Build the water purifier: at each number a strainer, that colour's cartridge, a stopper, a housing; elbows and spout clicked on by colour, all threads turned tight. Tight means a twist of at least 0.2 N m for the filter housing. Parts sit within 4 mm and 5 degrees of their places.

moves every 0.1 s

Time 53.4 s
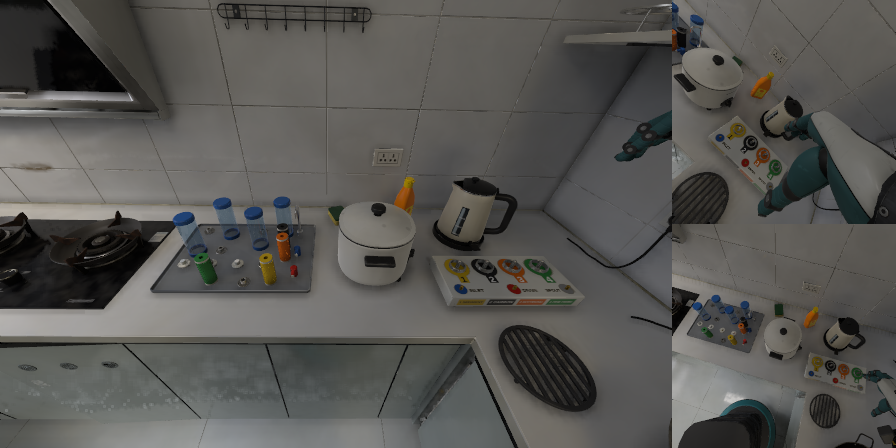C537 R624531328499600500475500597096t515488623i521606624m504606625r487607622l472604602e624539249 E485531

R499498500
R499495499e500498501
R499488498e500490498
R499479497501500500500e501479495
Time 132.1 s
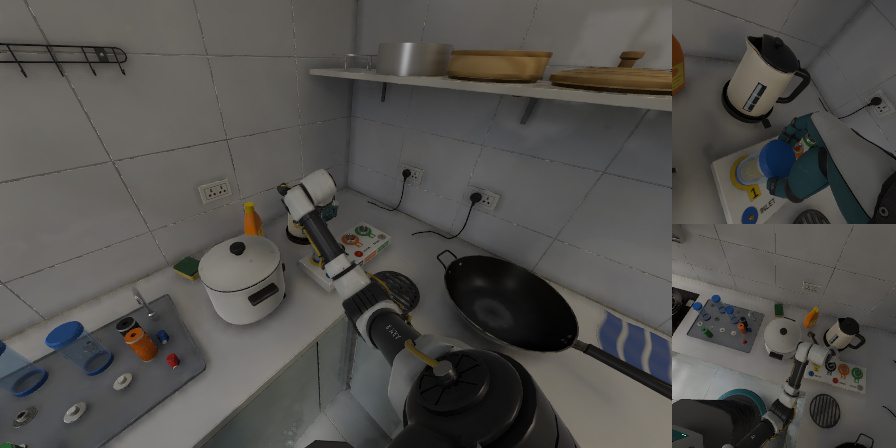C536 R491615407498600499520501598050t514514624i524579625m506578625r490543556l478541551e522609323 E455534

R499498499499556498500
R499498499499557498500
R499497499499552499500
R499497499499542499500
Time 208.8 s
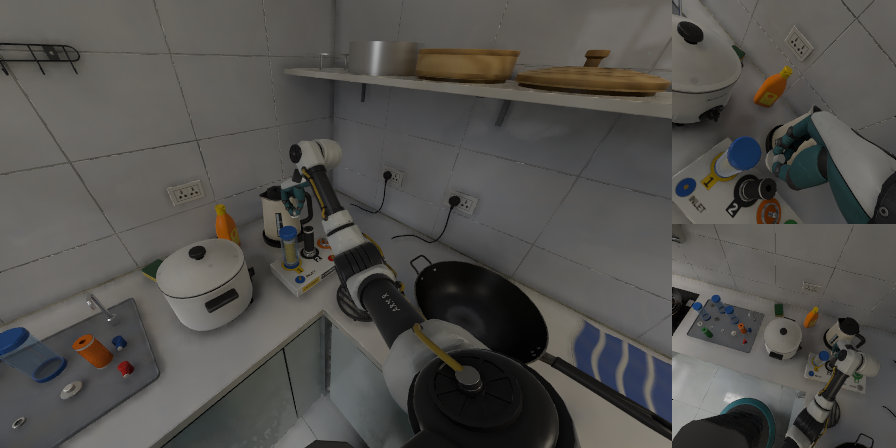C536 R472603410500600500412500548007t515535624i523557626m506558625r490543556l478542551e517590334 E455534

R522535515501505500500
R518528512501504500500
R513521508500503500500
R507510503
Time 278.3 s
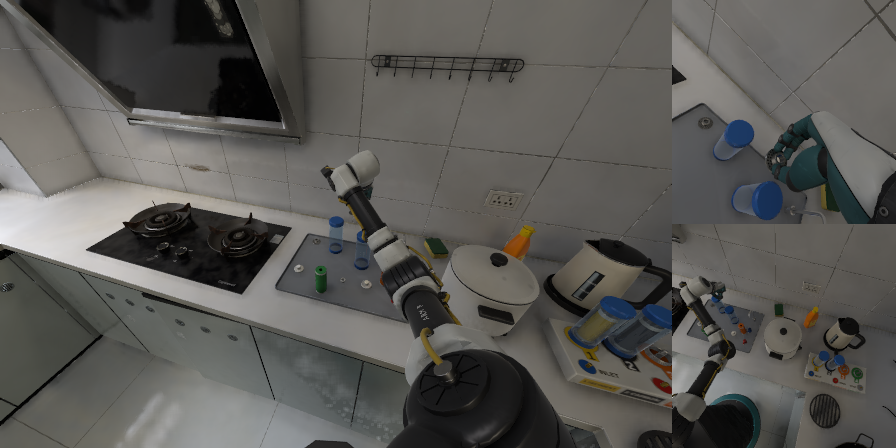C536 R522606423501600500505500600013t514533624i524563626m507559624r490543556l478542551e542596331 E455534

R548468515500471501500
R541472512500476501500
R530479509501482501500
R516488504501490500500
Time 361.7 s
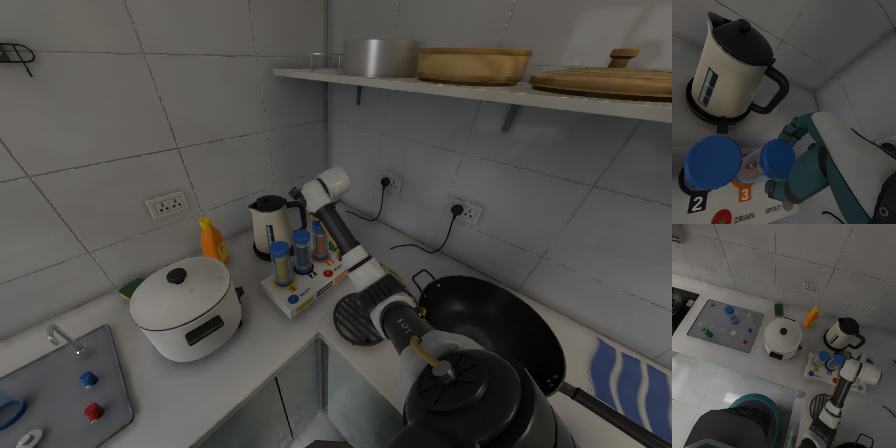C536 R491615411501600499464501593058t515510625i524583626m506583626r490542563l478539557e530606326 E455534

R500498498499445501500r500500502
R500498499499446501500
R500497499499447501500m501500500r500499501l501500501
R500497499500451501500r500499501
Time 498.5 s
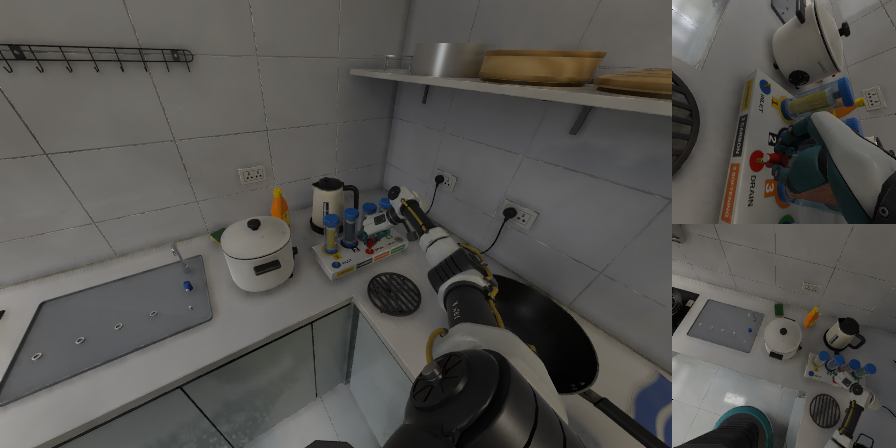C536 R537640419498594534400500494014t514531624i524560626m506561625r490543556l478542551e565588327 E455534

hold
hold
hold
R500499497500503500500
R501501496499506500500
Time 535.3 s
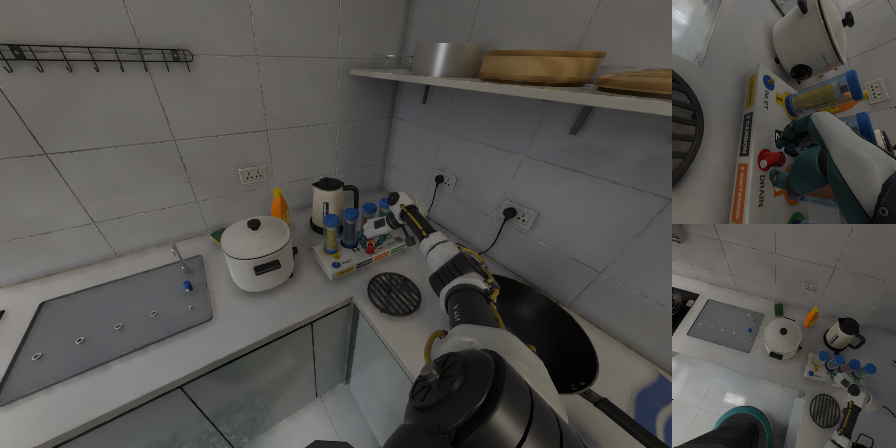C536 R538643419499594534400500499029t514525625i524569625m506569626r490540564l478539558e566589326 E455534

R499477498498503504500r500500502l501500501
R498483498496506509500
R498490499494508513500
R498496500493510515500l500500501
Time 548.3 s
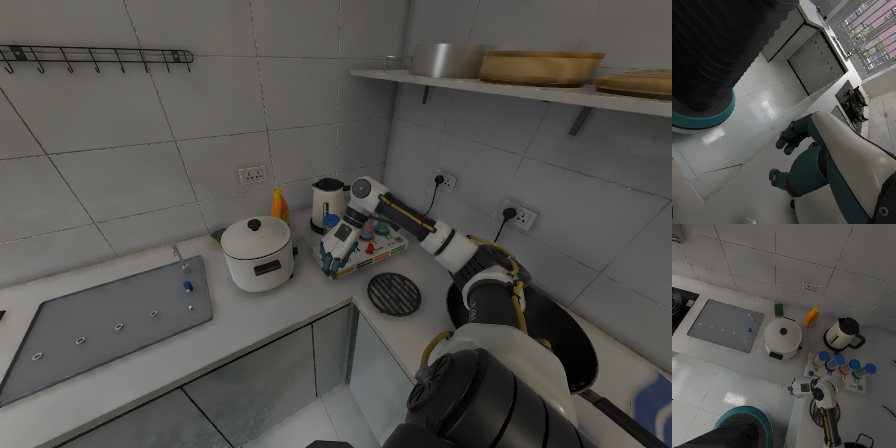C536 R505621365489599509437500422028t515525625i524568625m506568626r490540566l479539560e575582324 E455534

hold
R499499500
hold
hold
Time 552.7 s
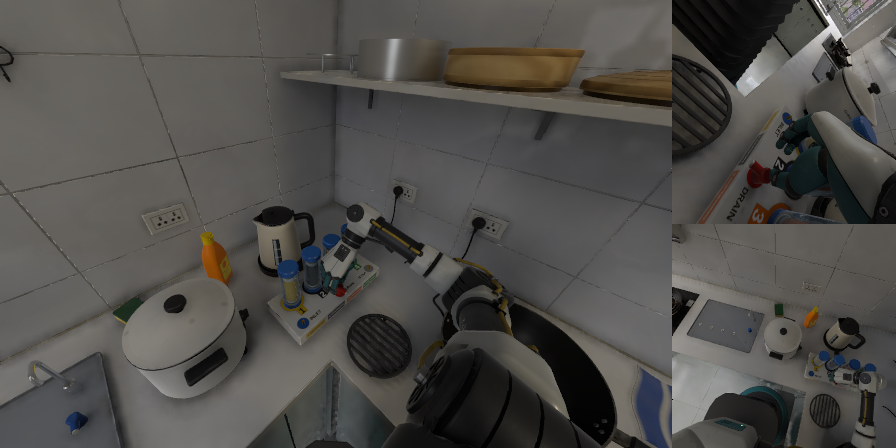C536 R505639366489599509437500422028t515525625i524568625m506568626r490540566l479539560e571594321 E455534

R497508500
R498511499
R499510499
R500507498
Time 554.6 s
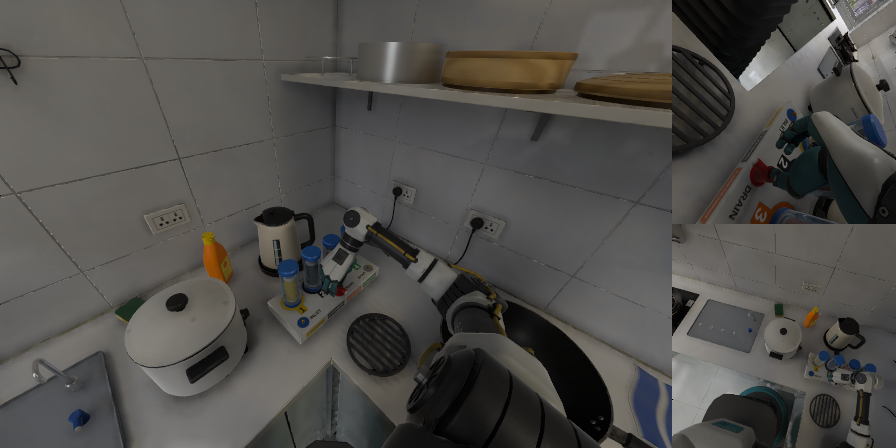C535 R504642368491599513437504422027t514526624i524568625m506568626r490540566l479539560e569598322 E455534

R498500502500500500500t505498502
hold
hold
Rt501497501
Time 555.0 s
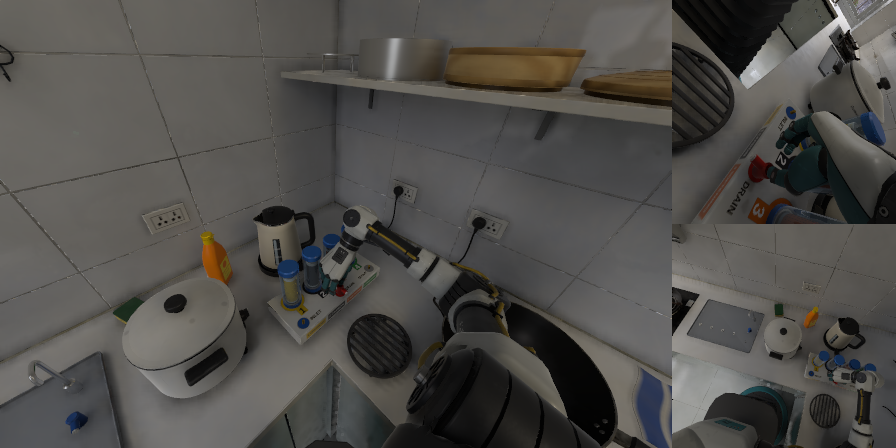C536 R505641367492599514437505422027t519526625i524568625m506568626r490540566l479539560e570597320 E455534

hold
R501500499t499497500
R503497502
R506496506t499498499
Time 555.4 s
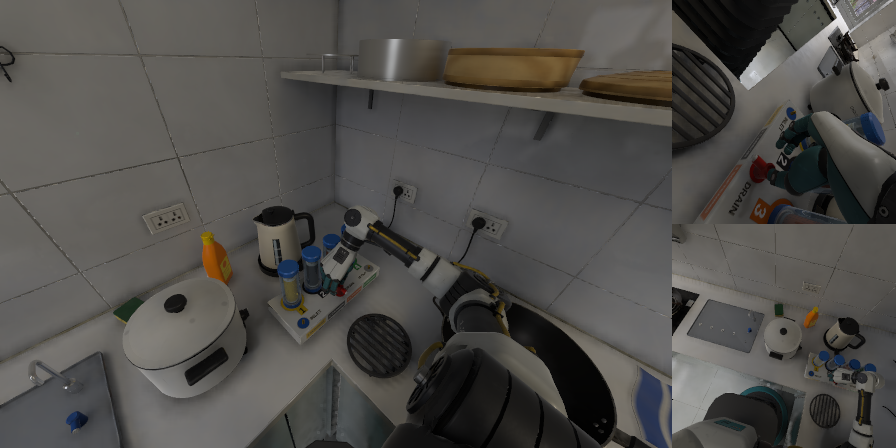C536 R505641367491599513437505422030t517524625i524568625m506568626r490540566l479539560e571596320 E455534

R508499509t498500499
R508505508t498501499
R505511504t498502499
R502512500t499501500
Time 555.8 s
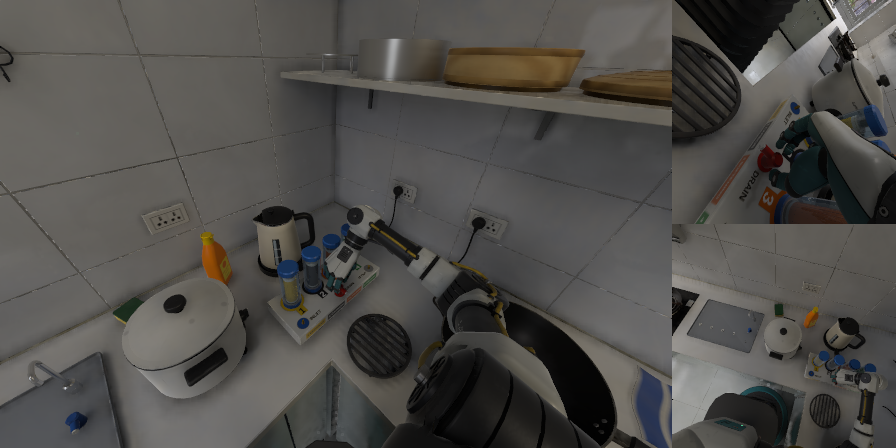C536 R508644370490599513437504422028t515525624i524568625m506568626r490540566l479539560e570596320 E455534

R500507499
hold
hold
hold
Rt500506500i500495500m500494500
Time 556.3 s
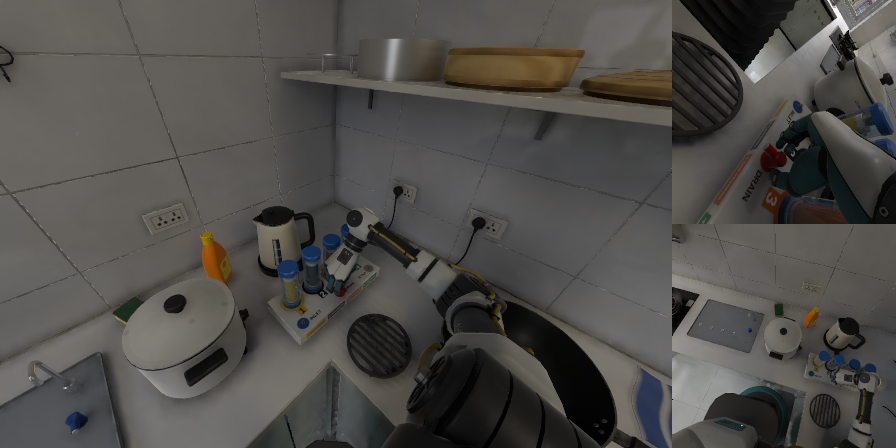C536 R508645370491599513437504422028t515525625i524568625m506568626r490540566l479539560e569598320 E455534

hold
Rt500506500i500495500m500494500
Rt500505500i500495500m500494500
Rt500501500i500495500m500494500
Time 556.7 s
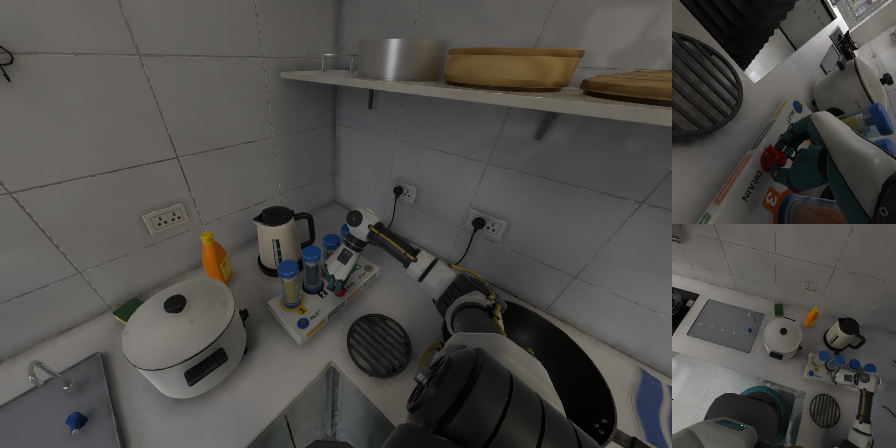C536 R508645370491599513437504422017t515530625i524563625m506562626r490540566l479539560e569598320 E455534

Rt500502499i500499500m500498499
Rt501508498i499498499m500497498r500500499l500500499
Rt501516495i499495498m500494496r500500497l500500497
R500499499t502519494i499492497m500491496l501500497
Ri499492497r500500497
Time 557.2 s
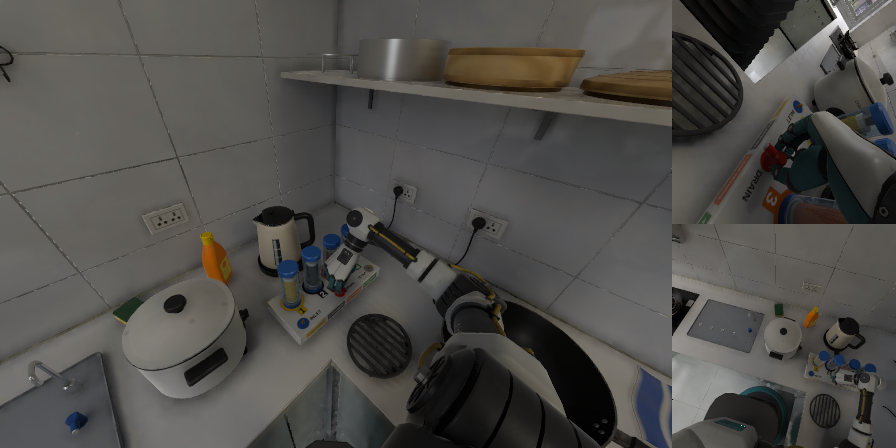C536 R508645370491599513437504422014t515532624i524561625m506560626r490540563l479539557e569598320 E455534

Ri498492497m500491496r500500497l501501498
Rl500500498
R500498498r500500497l500500498
R500496498r500500497l500500498
R500495498
Ri499492498r500501497l500501498
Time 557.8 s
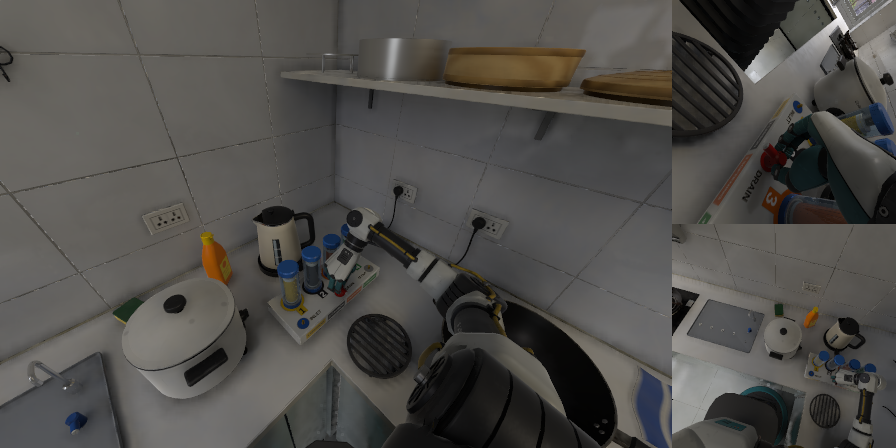C536 R508645370491599513437504422014t515532624i523561625m507560626r491540559l479540554e569598320 E455534

R500495498500500500500
hold
Rr499501499l500501498
Rt501514496i499494498m499493497l500501499
R500495498t500505499i500498499m500497499r500501500
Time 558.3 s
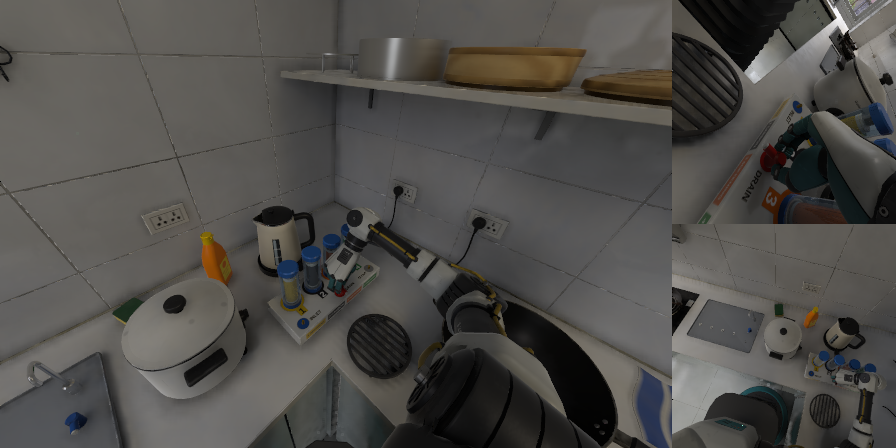C536 R508645370491599512437504422014t515532624i524561625m506560626r490542557l478542551e569598319 E455534

Rt500499500i500501500m500501500r501499501l500499501
R500494498t500497500i500503500m500503500l500499501
R500492499t500496499i500505500m500505499
R500484499t500494499i500507500m500508499r499500503l500500502
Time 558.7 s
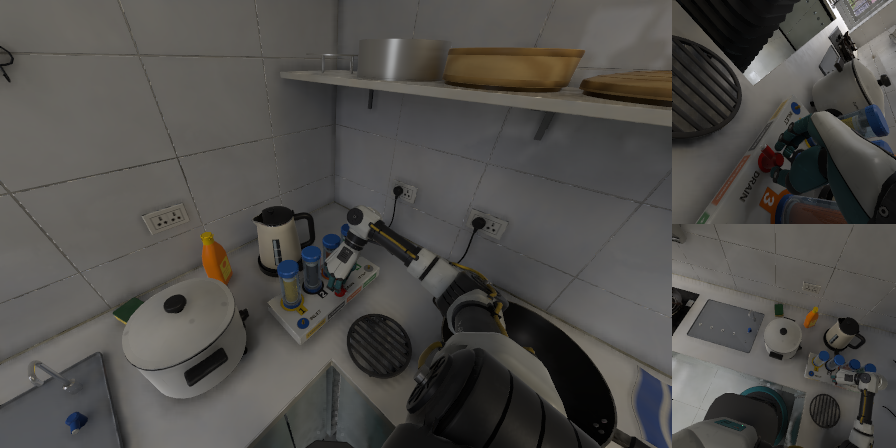C536 R508643370491599513437504422022t515528624i524565625m506564625r491541558l478541552e569597320 E455534

R500474499t500495500i500505500m500506500r499500504l500500503
R500459499t500497500l500499503
R500448499r500501504l501498503
R500441499t500501500r500501503l501498503
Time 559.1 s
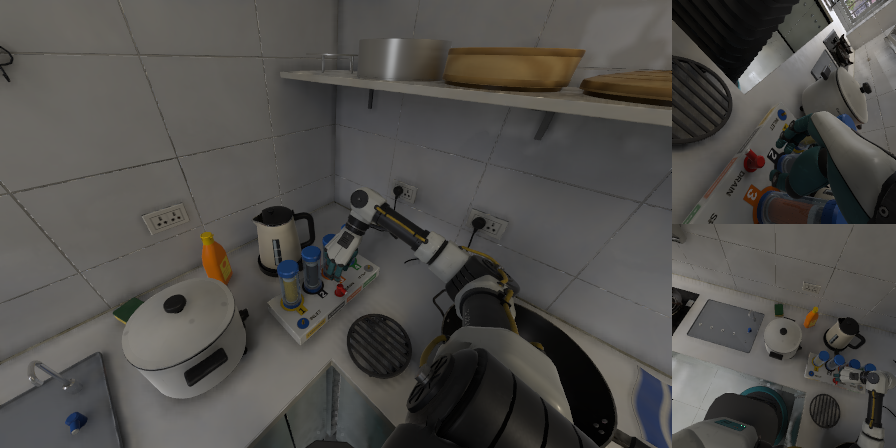C536 R508627370491599513437504422030t515524624i524569625m506569626r490541562l478539556e573588323 E455534

R500441498r500500503l501499504
R500441498l500500502
R499441499r500500502
R499446499r500499501l500501501
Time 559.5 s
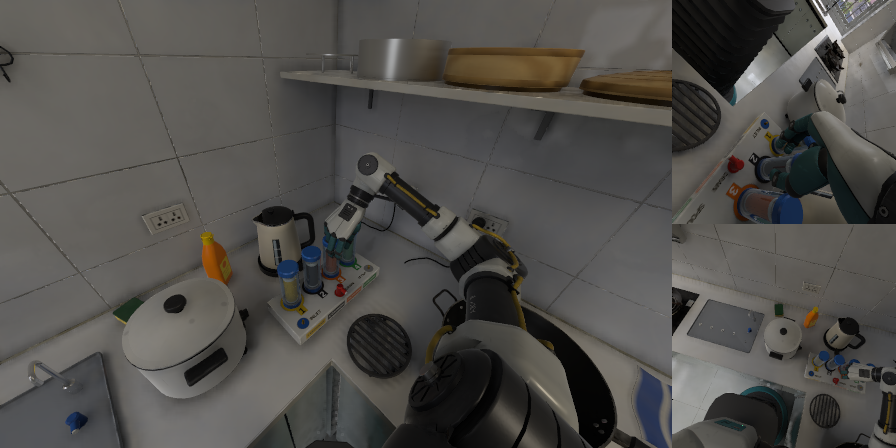C536 R508605370490599513437504422029t515525624i524569625m506569626r490541565l478539559e573579327 E455534

R499456499r500499501
R500473499
R500487499
hold
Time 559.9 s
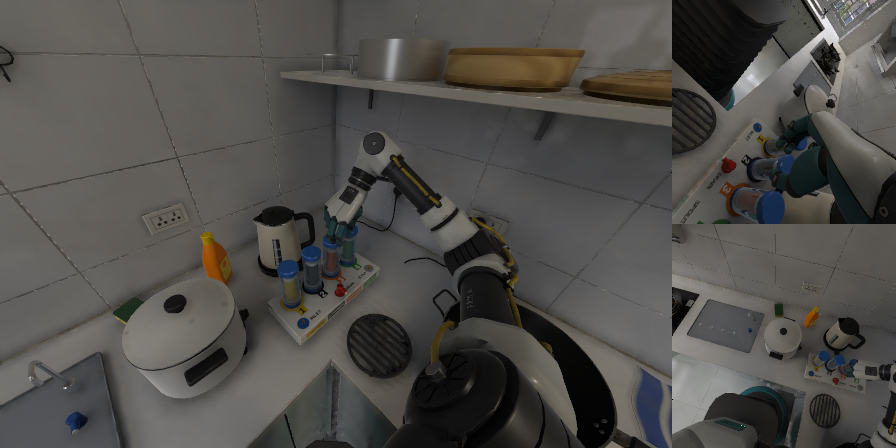C536 R508596370491599513437504422029t515525624i524569625m506569626r490540566l478539560e571577329 E455534

hold
hold
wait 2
B499505505
B496514515
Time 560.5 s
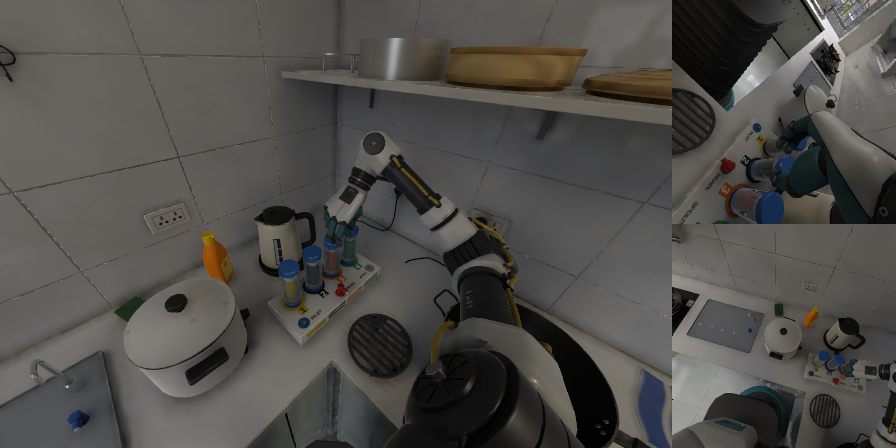C536 R508596370490599512437503422029t515525624i524569625m506569626r490540566l478539560e570577328 E455534

B492525528
B488534540
B485543549
B483550557
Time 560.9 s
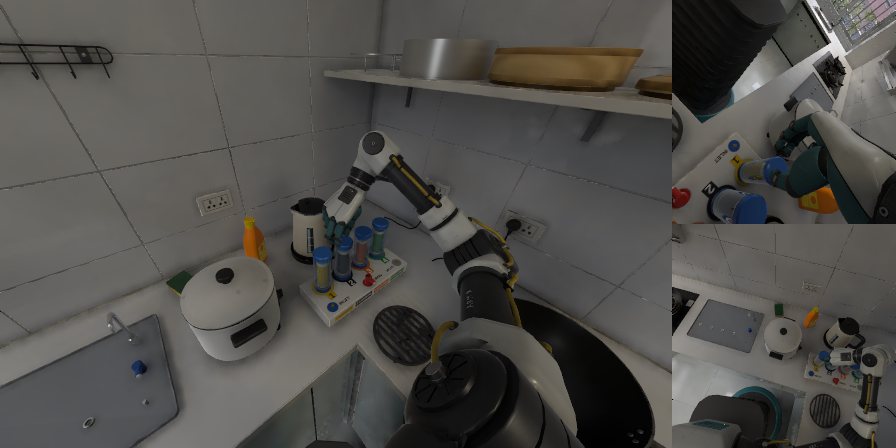C536 R507596369491599512437504422029t515525624i524569625m506569626r490540566l478539560e573577329 E455534

B482555562
B480557566
B479559568
B479556566
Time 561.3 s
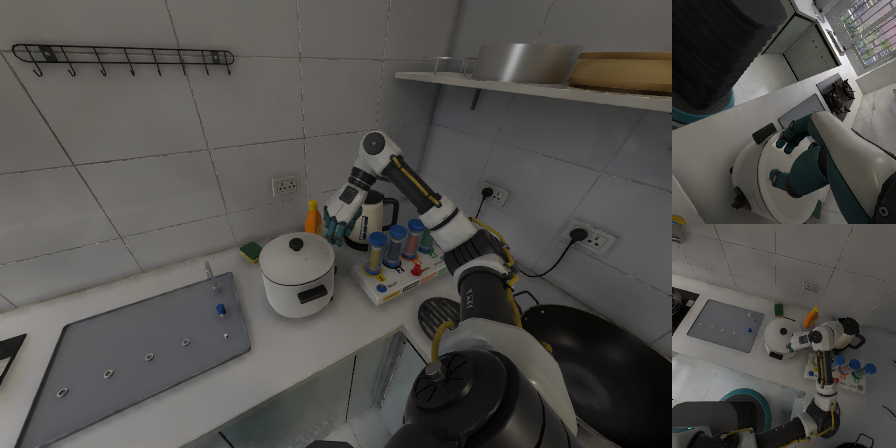C536 R508596370491599512437504422029t515525624i524569625m506569626r490540566l478539560e575577330 E455534

B481554562
B483548555
B486541548
B489532538
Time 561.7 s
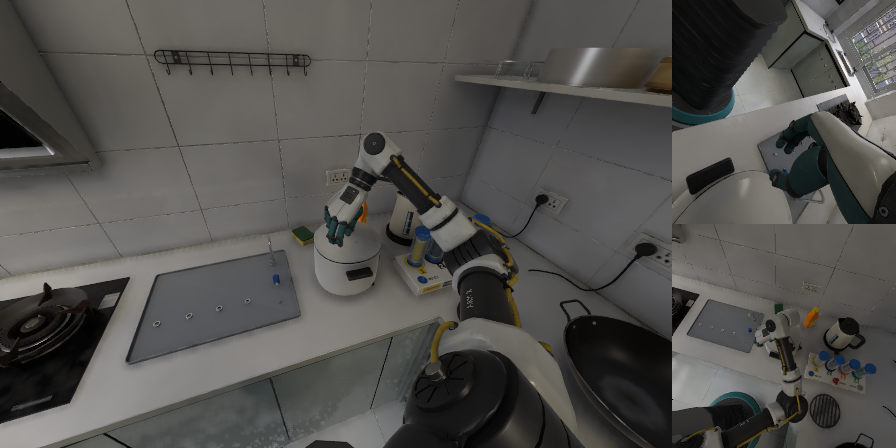C535 R509596371491599513437504422029t515525624i524569625m506569626r490540566l478539560e574577331 E455534

B493522526
B497512513
hold
hold
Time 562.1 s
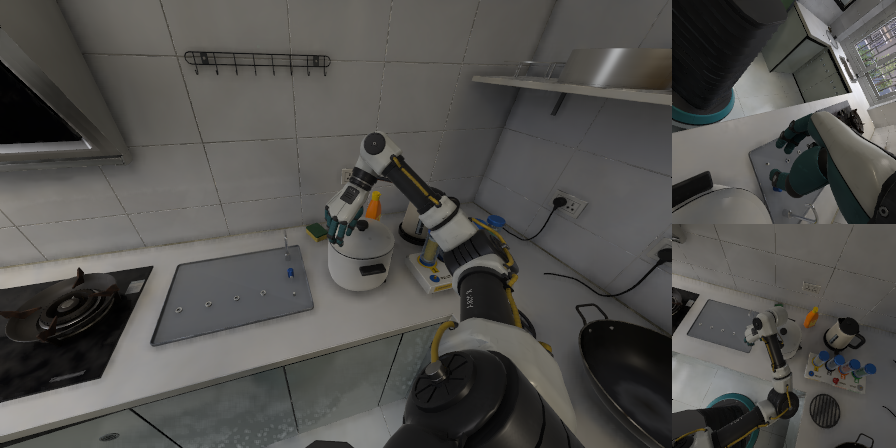C535 R509596371491599513437504422029t515525624i524569625m506569626r490540566l478539560e571577330 E455534

hold
hold
hold
hold
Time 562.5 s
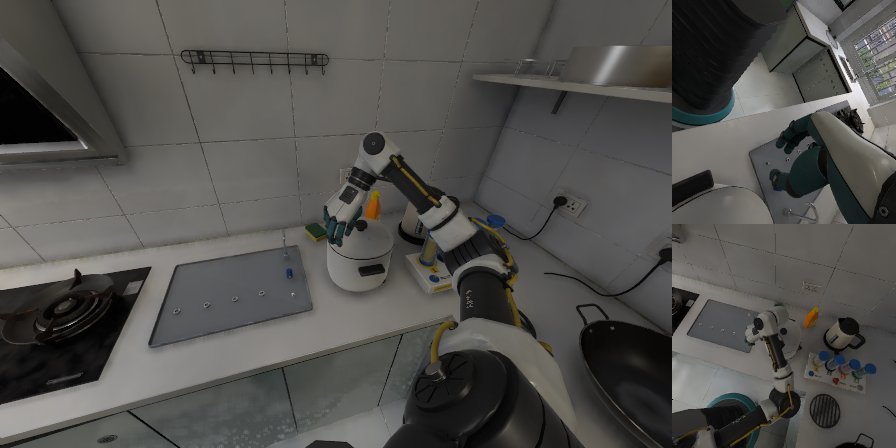C536 R508596370491599512437504422029t515525624i524569625m506569626r490540566l478539560e570577329 E455534

hold
hold
R500499500500501500500
R496499501499507500500
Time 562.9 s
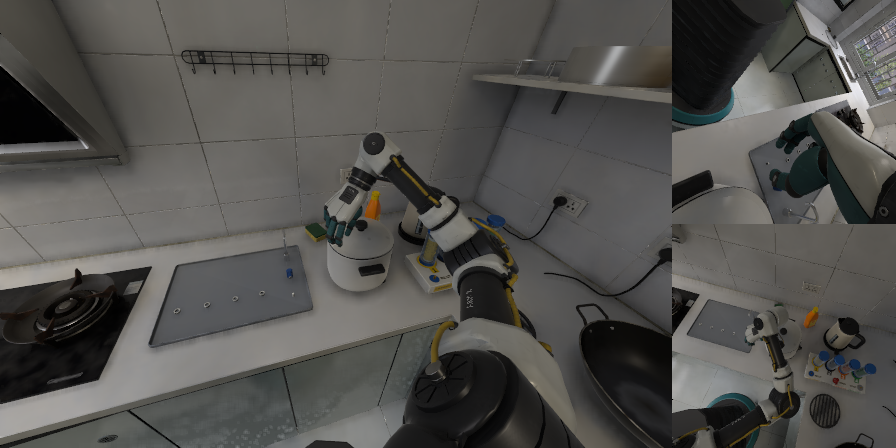C536 R508596370491599512437504422029t515525624i524569625m506569626r490540566l478539560e570577329 E455534

R492500502499514500500
R489501504498521500500
R487501506497527500500
R485501507497529501500
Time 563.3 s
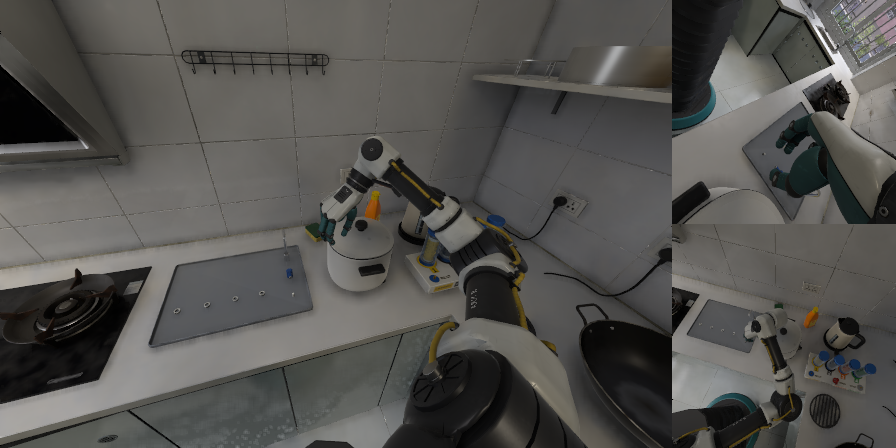C536 R504597372494599511417502444029t515525624i524569625m506569626r490540566l478539560e573576328 E455534

R485502507497530501500
R484502507497530500500
R485502507497530500500
R484501508497530501500
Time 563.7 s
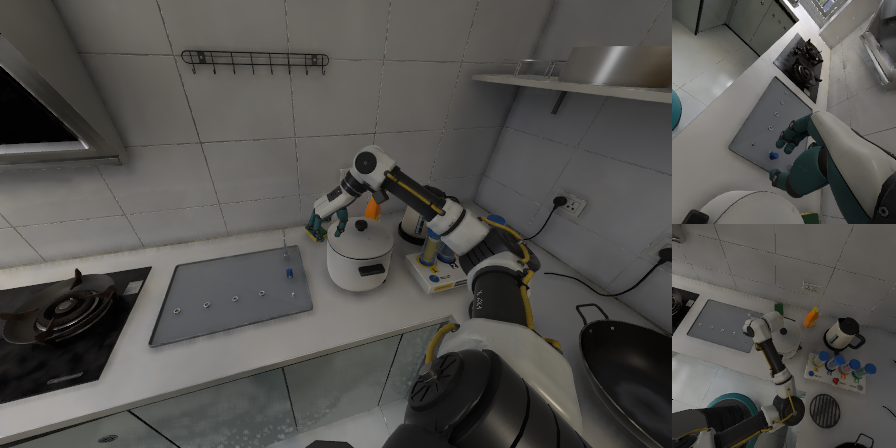C536 R498598375498600508402500481029t515525624i524569625m506569626r490540566l478539560e576574326 E455534

R485501508498530501500
R484502508497530500500
R484502508497531500500
R484502508497531500500
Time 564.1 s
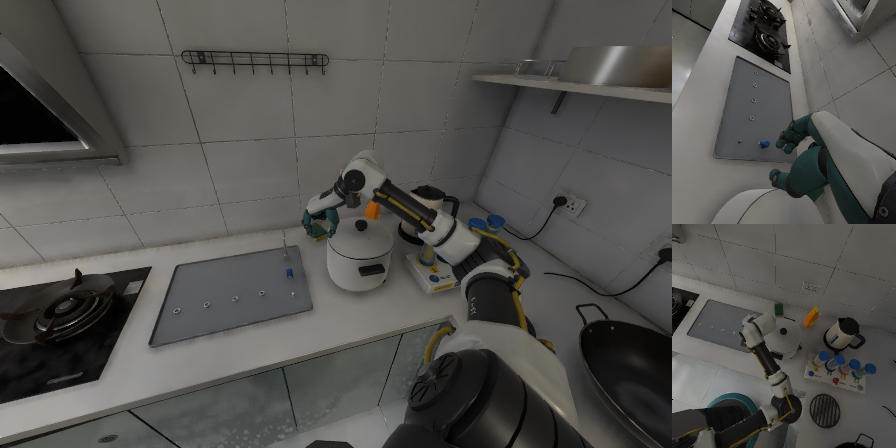C536 R493600379500600504402500521029t515525624i524569625m506569626r490540566l478539560e574579326 E455534

R485501508498530500500
R485502508497530500500
R485502508497530501500
R485502508497531501500
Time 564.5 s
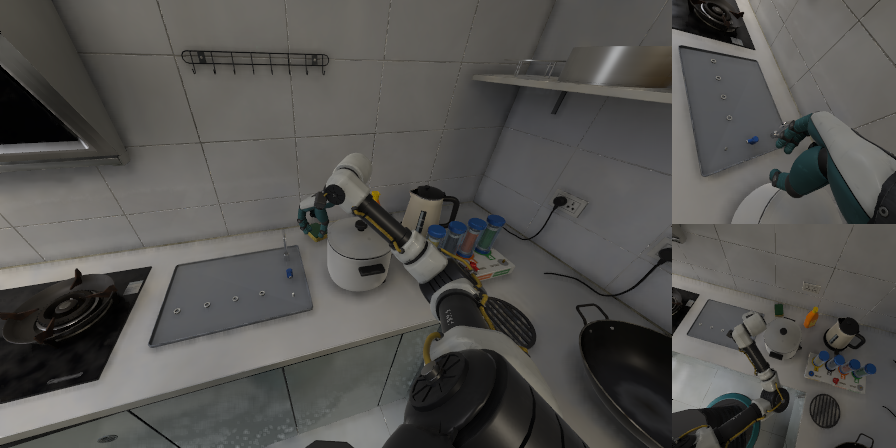C536 R488601382500600499418501557029t515525624i524569625m506569626r490540566l478539560e562594326 E455534

R486502508498531501500
R486502507499530501500
R486502507500530502500
R487502507501530502500
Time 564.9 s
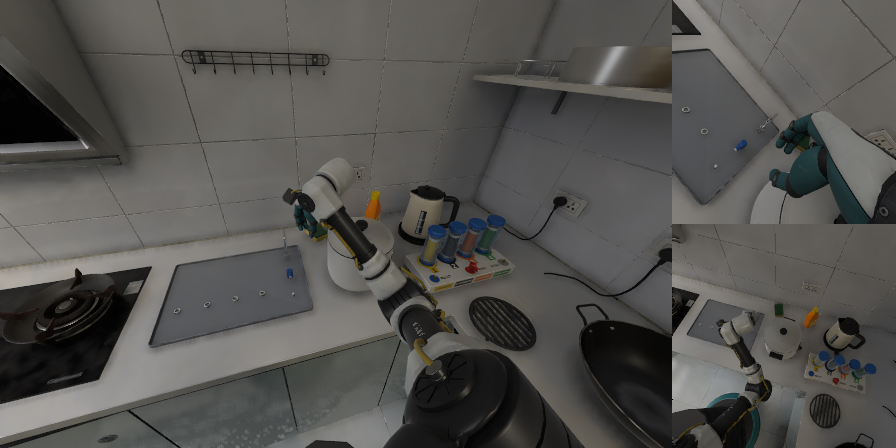C536 R482602385497600498447500585029t515525624i524569625m506569626r490540566l478539560e541607324 E455534

R487502507501530502500
R487503507501530502500
R486503506501531503500
R486503506501530503500
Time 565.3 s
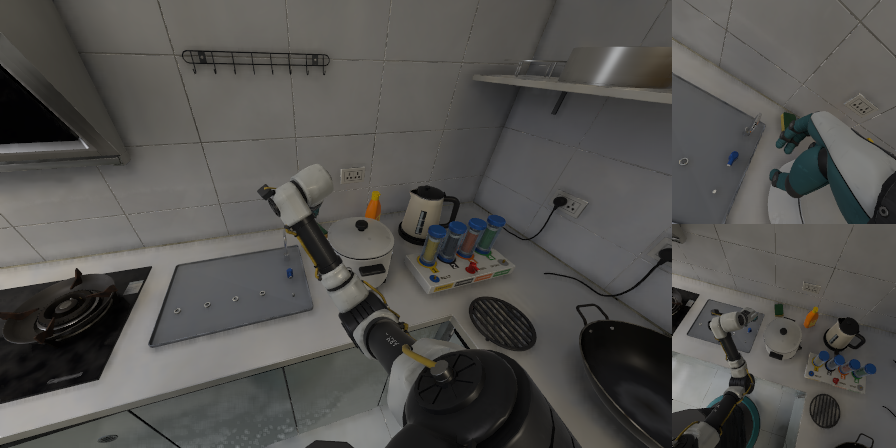C536 R477604389492600501484498599029t515525624i524569625m506569626r490540566l478539560e520613319 E455534

R486502506501530503500
R487502507501530502500
R487502507501530502500
R487502506501530503500
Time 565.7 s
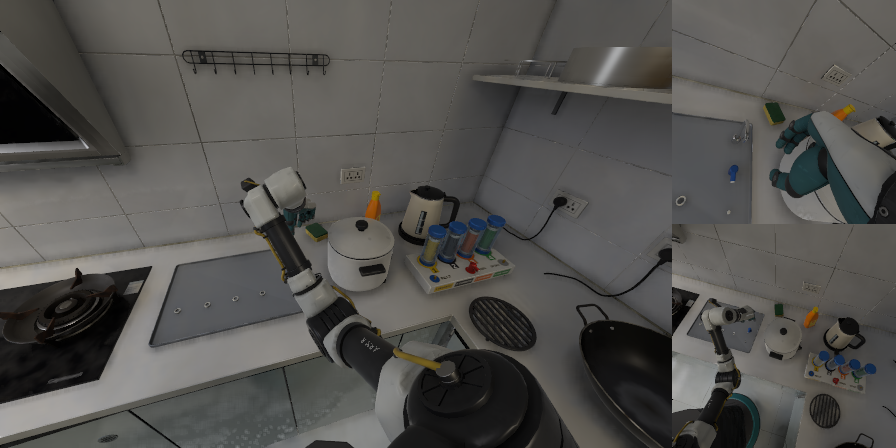C536 R472605392490599505524497597029t515525624i524569625m506569626r490540566l478539560e504612315 E455534

R487502506501530503500
R487504505501531503500
R488505505500530503500
R490507504500530503500
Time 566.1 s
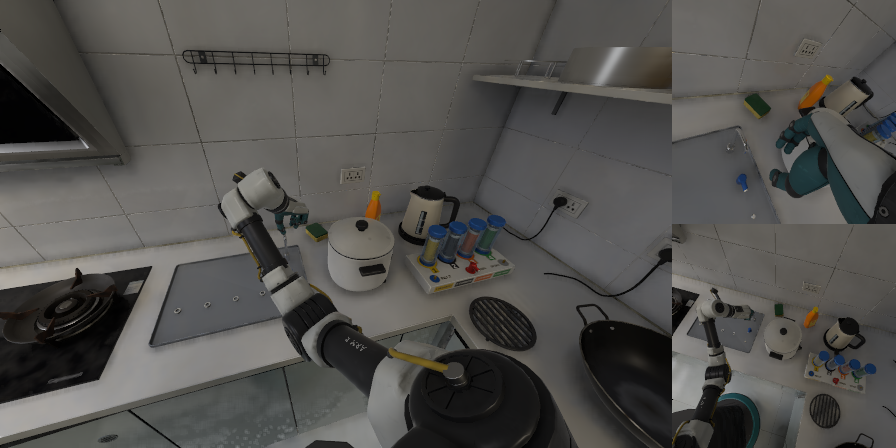C536 R467607395489599510560499580029t515525624i524569625m506569626r490540566l478539560e493607313 E455534

R492511504501528503500
R491526504501520502500
R491542504501510501500
R494554502
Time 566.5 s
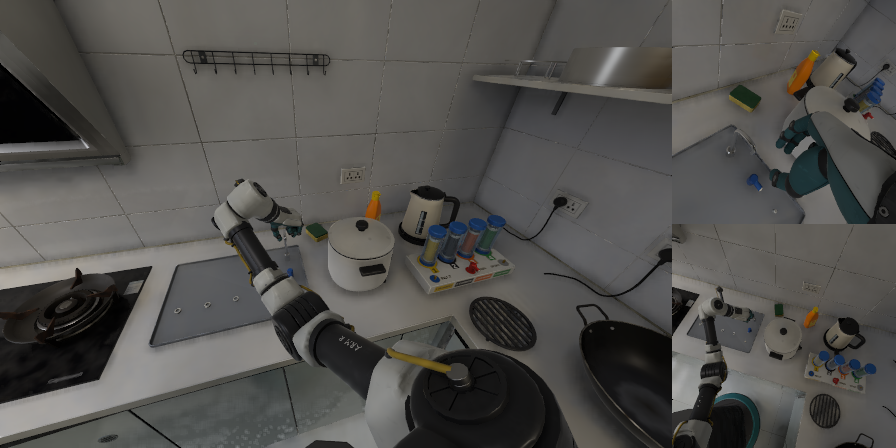C536 R464619397489599513577500564029t515525624i524569625m506569626r490540566l478539560e488604312 E455534

R498559500
R500560499
R500557498
R500548498
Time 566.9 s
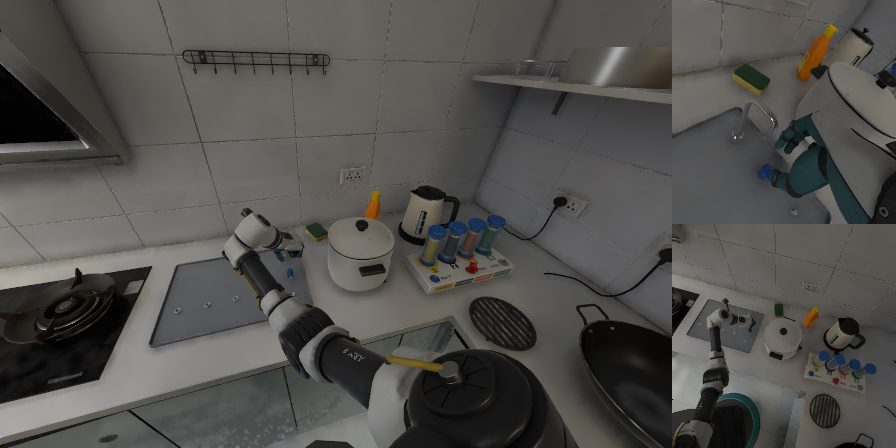C536 R463643397489599513577500564029t515525624i524569625m506569626r490540566l478539560e491611308 E455534

R500536498
R500519499
hold
hold
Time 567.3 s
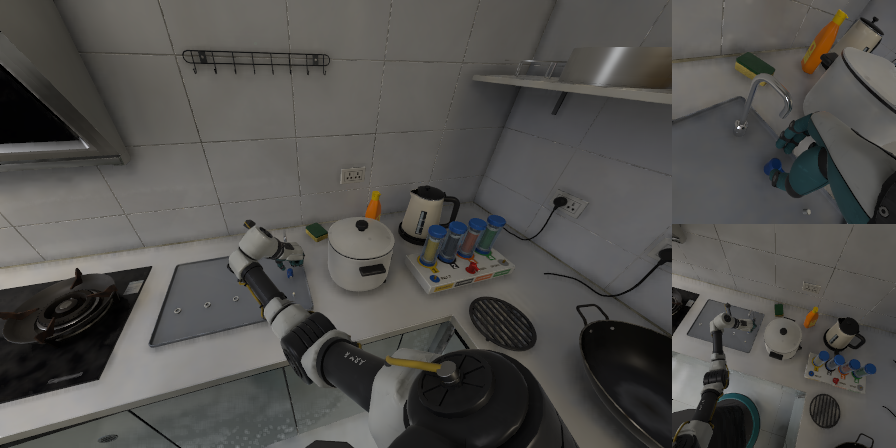C536 R463650397489598514577500564029t515525624i524569625m506569626r490540566l478539560e493613306 E455534

hold
hold
hold
R501498499
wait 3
R500504497
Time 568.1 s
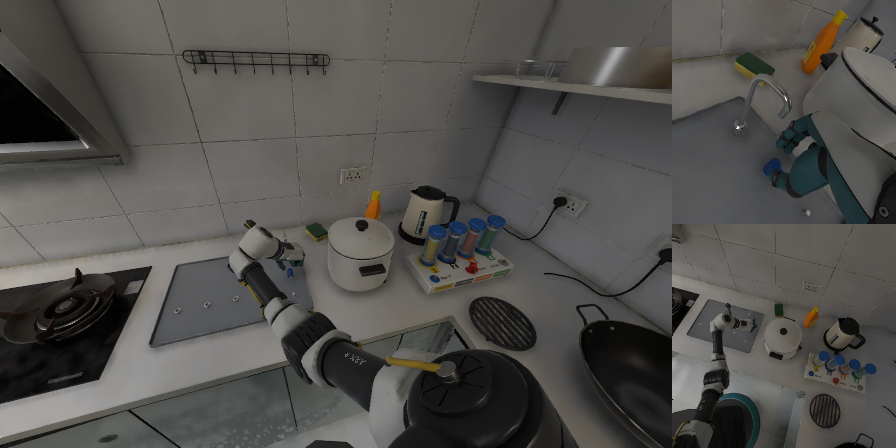C536 R464650397489598514577500564029t515525624i524569625m506569626r490540566l478539560e493613306 E455534

R500510497
R499516497
R499515498
R500510498
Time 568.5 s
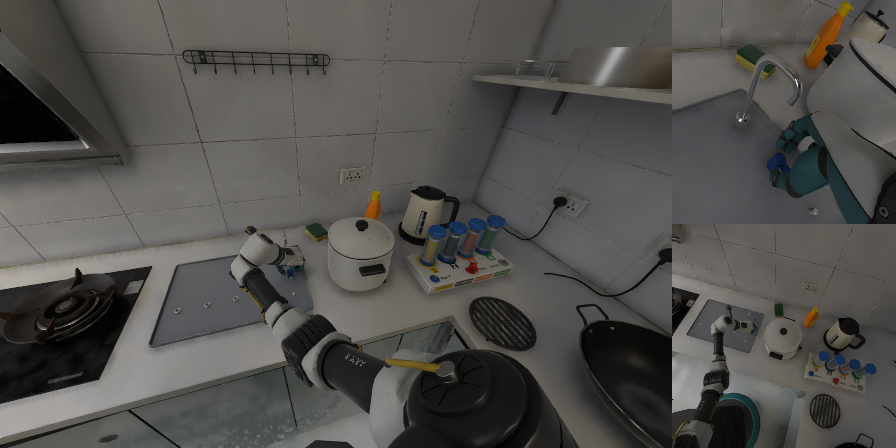C536 R463656396489599513577500564029t515525624i524569625m506569626r490540566l478539560e493614306 E455534

hold
hold
hold
R500498499t500504500i500495500m500494500
hold
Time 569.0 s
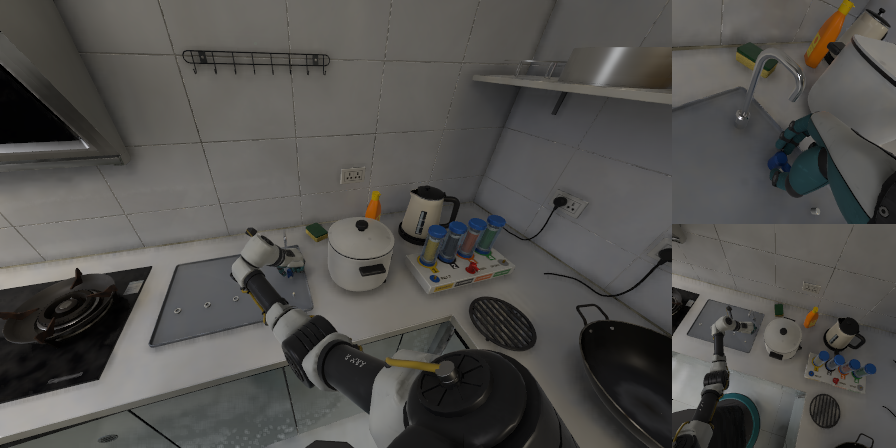C536 R464657396489598513577500564025t515527624i524567625m506567626r490540566l478539560e493614305 E455534

Rt500504500i500495500m500494500
Rt500504500i500495500m500494500
Rt500504500i500495500m500494500
Rt500499500i500495500m500497499
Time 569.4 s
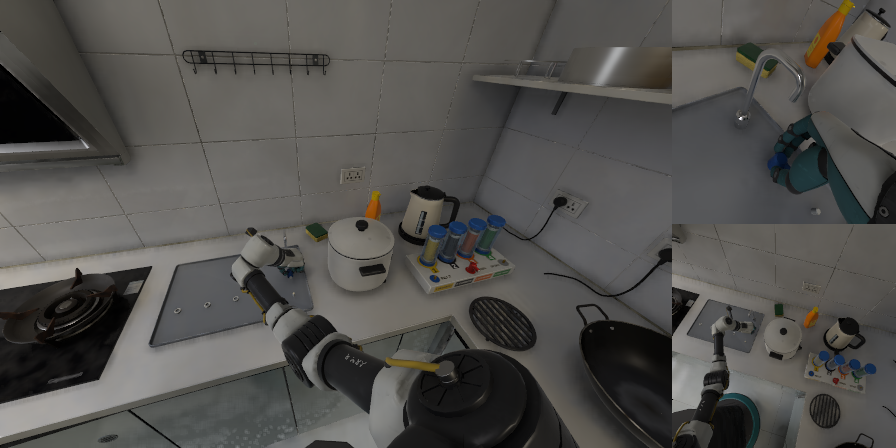C536 R464657396489598514577500564017t515529625i524561626m506561626r490540566l478539560e493614305 E455534

Ri500494500m500500499
Rt500505499i499498499m500496498
Rt501513497i499497498m500493498r500501498l500500498
Rt502515496i498496498m500492498r500500497l501500497
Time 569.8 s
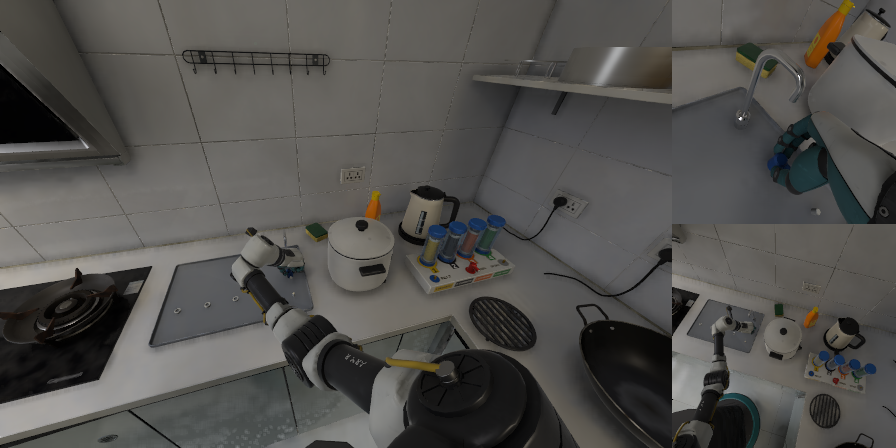C536 R464657396489598513577500564015t515530624i524560625m507560626r490540565l478539559e493614305 E455534

hold
Rm499493497r500500497l501501497
R500497499t501512497i499494498r500500497
R500494499l500500498
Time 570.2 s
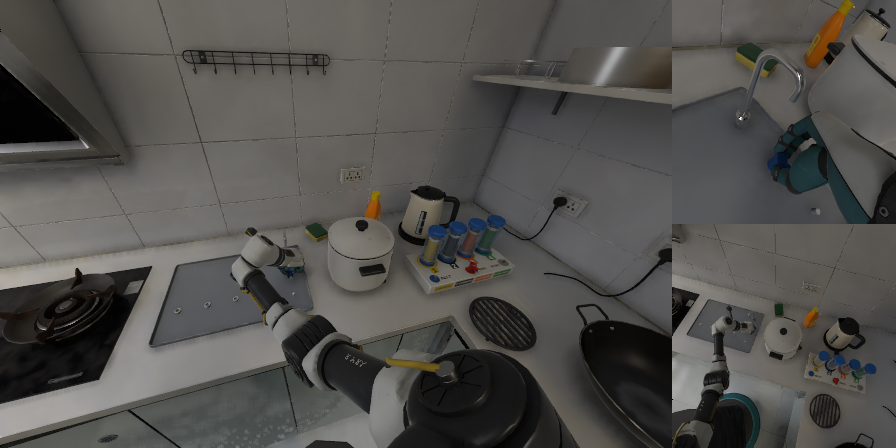C536 R464657396489598513577500564015t515531624i523560625m506560626r490540561l479540555e493614305 E455534

R500491499r500500497l500500498
R500487498
R500483498r500501497l500501498
R500475499
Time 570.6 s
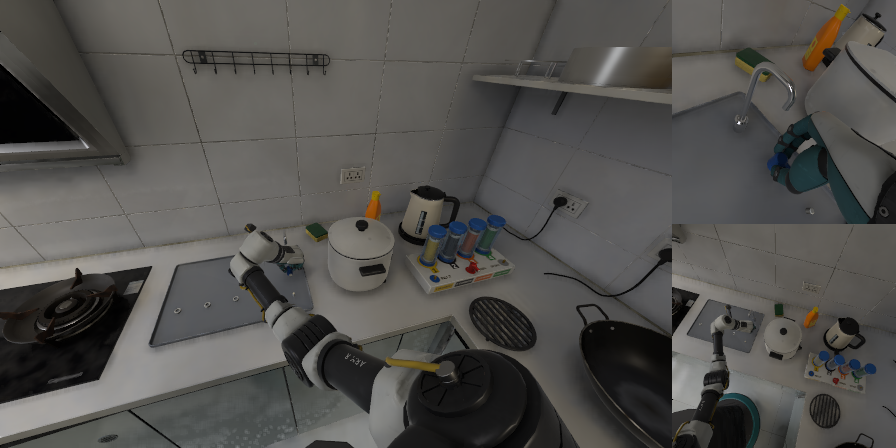C536 R464652396489598513577500564014t515531624i524560625m506560626r490541558l479541553e493614306 E455534

R500467499r500501498l500501498
R500455499
R500446498
R500439499r499501499l500501499
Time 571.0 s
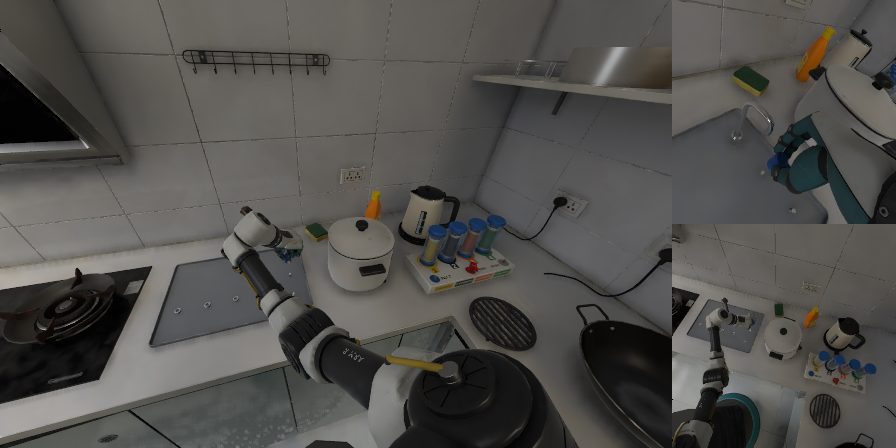C536 R463638396489598514577500564014t515531624i524560625m506560626r490541557l478541552e492611307 E455534

R500439498
R500439499
R500439498
R500439499
